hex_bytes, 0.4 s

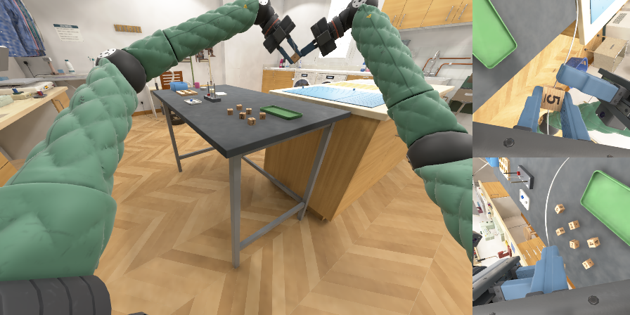R 246 -11 748, -74 59 32, 58 80 -13, 0. L 224 -8 719, 71 70 -12, 69 -72 -11, 24. Camera 1108, 0 53 85, 100 0 0

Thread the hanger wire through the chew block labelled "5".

7C77F57F6800800800FFF7FF8007FF7DF86E871FFF
